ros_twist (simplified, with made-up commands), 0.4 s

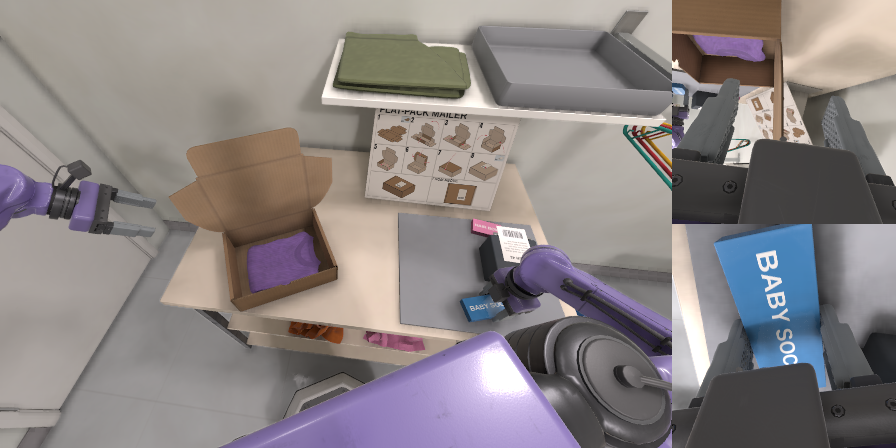R 196 -479 806, 0 0 -100, 98 -19 0, 55. L 615 257 991, 4 -71 -70, 99 -5 10, 70. Base. Head -20 54. Camera 119 -25 1471, 55 -20 -81, -34 -94 0

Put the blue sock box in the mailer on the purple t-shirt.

right_twist: {linear: {x: 0.016, y: 0.017, z: 0.146}, angular: {x: 0.19, y: 0.13, z: 0.00}}
right_gripper: {position: 0.054}
left_twist: {linear: {x: 0.000, y: 0.000, z: 0.000}, angular: {x: 0.00, y: 0.00, z: 0.00}}
left_gripper: {position: 0.070}
cmd_vel: {linear: {x: 0.000, y: 0.000}, angular: {z: 0.000}}
head: {pan: 0.00, tilt: 0.00}
